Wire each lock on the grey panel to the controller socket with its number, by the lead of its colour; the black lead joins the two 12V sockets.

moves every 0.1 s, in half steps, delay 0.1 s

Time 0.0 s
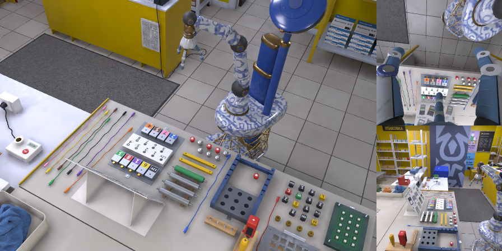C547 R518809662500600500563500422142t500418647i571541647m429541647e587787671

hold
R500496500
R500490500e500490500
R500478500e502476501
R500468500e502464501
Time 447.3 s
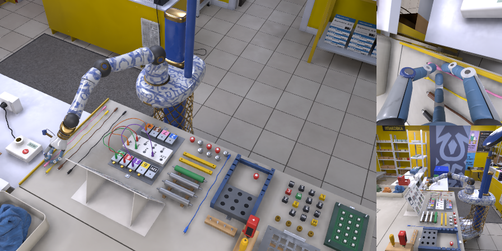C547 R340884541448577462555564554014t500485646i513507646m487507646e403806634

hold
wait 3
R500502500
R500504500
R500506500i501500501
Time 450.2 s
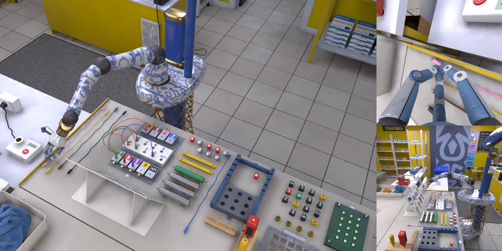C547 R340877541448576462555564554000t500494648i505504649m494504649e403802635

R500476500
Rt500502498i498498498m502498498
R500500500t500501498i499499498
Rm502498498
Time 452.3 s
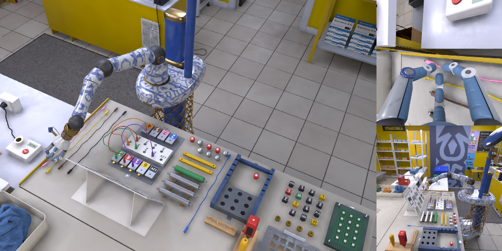C547 R343882543441576474565564540014t500485647i513508647m487508647e407803630

R491504494500496500500
R491506494500496500500
R491504494500496500500
R491502494500496500500
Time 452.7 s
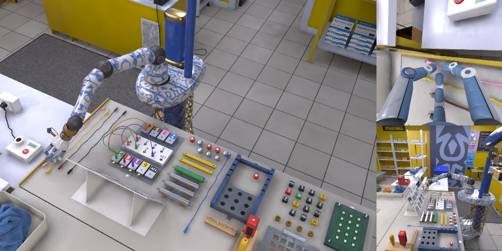C547 R341883542442576473565564541014t500485647i513507647m487508647e407805629

R491504494500496500500
R491506494
R493508495
R497508497
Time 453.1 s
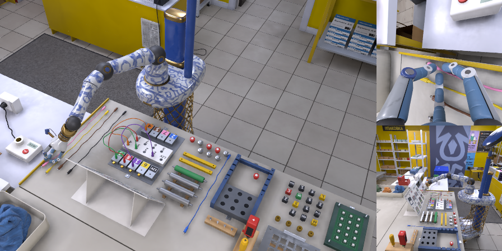C547 R339884541442577472564564543014t500485647i513507647m487508647e407808629

R500506500
R500498500i500501500
hold
hold
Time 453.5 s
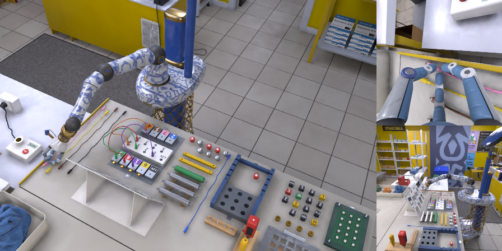C547 R339884541442576472564564543013t500485647i512507646m487508647e407808628

R500500500
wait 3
R500502500
R500504500
R500506500i501500501
R500508500
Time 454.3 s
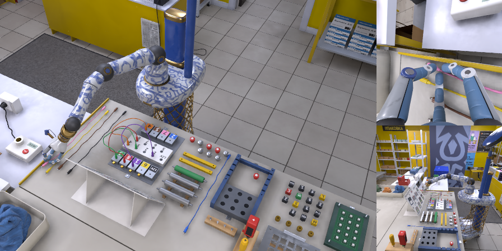C547 R339885541442576472564564543013t500485647i512507646m487508647e407809628

R497508501
R497498501i502501501
Ri503501501m499502501
hold
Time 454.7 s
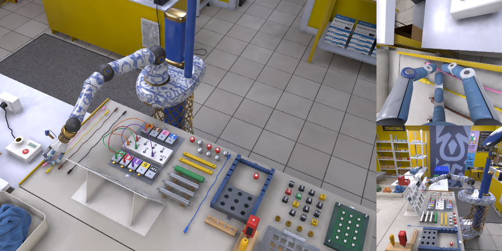C547 R339885541442576472564564543012t500485647i511508647m488507646e408809628

hold
Ri504500501m499500500
hold
Rt500504500i498497500m503498500
R499502502t500505500i496497500m504497500
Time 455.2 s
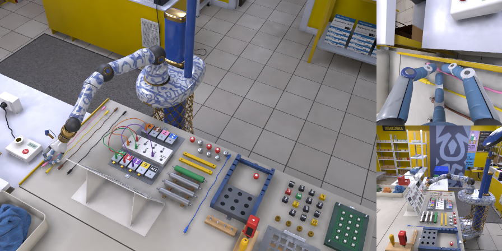C547 R339885541442576472564564543012t500486647i511508647m487507647e408809628

R499506502t500505500i496496500m505497500
R500506500t500505500i496497500m505497500
R501506498t500505500i496497500m505498500
R498506499t500505500i495497500m505498500
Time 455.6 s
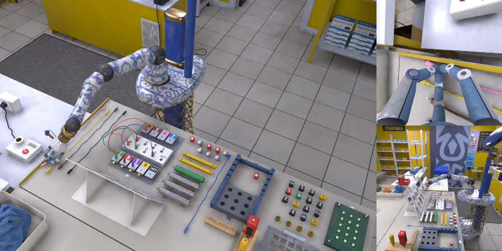C547 R339886541442576472564564543002t500492647i508504647m492503647e407809628

R498508499t500507499i494497499m506498499
Rt500508499i493497499m507498499
R500504500t500506497i494498497m506499497
R498496499t500510495i489495494m511496494
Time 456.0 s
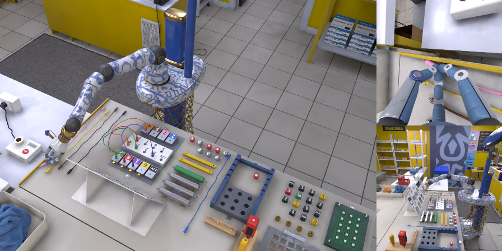C547 R339885541442576471563564543000t500493649i507503649m493502649e407809628

R498484499t500514493i485492491m515493491
R500468500i484491491m516492491
R502458501t500513493i484490490m517491490
R500456500t500514492i483490489
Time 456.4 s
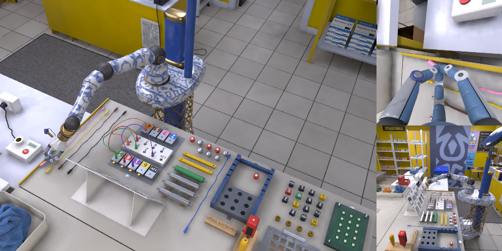C547 R339880541442576471564564543000t500494648i506504649m493503649e407805629

R500462500t500515492i482489488m518490489
R500476500t500515492i481488488m519489488
hold
Ri481488487
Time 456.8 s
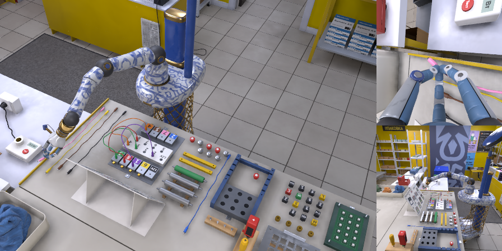C547 R339875541442576471564564543000t500495648i505504649m493503649e407802630

hold
hold
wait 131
R501478498496502499500
R501454498493504495500
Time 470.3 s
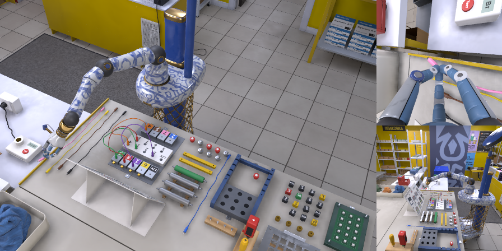C547 R339875541442576471564564543000t500494648i505504649m493503649e407802630

R501428503488508493500
R501412509482512491500e489450534
R499396514475518488500
R496386522470524484500
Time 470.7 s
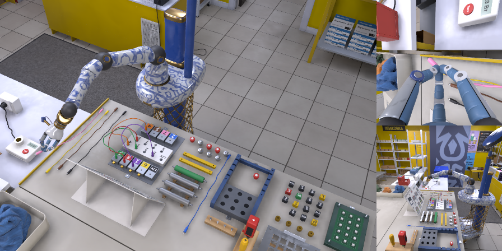C547 R339856542444576466571565528000t500494648i505504649m493503649e406791636

R495382524464532477500
R492384527459538473500
R488384532455546467500e498452549
R489386534452552464500e499458547
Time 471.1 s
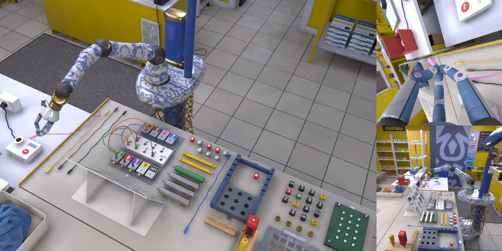C547 R338835546447575460583556495000t500494648i505504649m493503649e406781644

R491388535453556462500
R494394532455556461500
R499400530459556462500
R504406529462556466500
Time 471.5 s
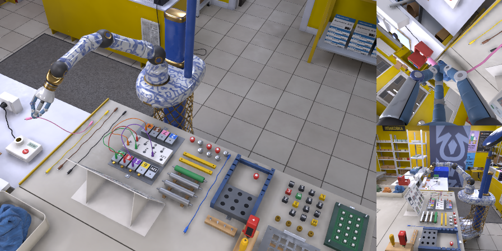C547 R337810554451574455580518443000t500494648i505504649m494503649e408770653

R509408531462558466500
R514412531462558466500
R516420530464556466500
R520428527466552467500e519474512
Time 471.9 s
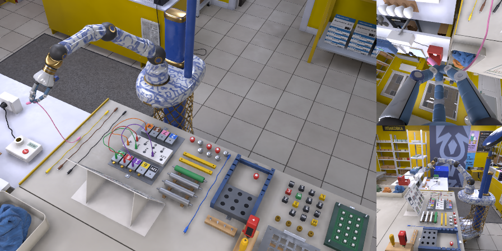C547 R339792560450574455550482415000t500494648i505504649m494503649e414762656

R521434523466550467500
R524440520467548470500
R526446517470546471500
R526450517474542473500
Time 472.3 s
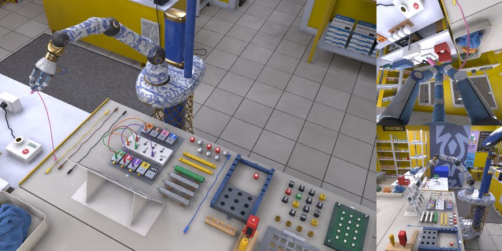C547 R344779565451574455512454412000t500494648i505504649m494504649e418757658

R523456513476540473500
R520460510477536476500
R518462503477534476500
R517466496481532477500
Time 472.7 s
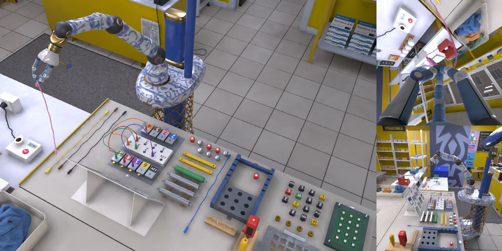C547 R349770567452575455480441422000t500494648i505504649m494504649e422754657

R519472490482528480500
R526478484485522483500
R533484481486516486500
R544492474488512487500
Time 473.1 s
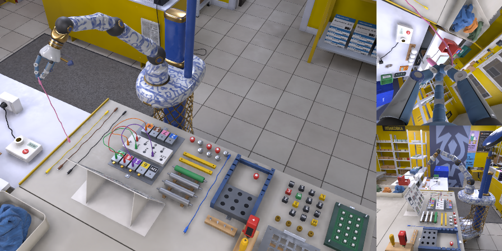C547 R354765564454576454459436434000t500494648i505504649m494504649e424754652

R550496472491508490500
R554498467493504491500
R555500464493500491500
R556502462493500491500e509494499
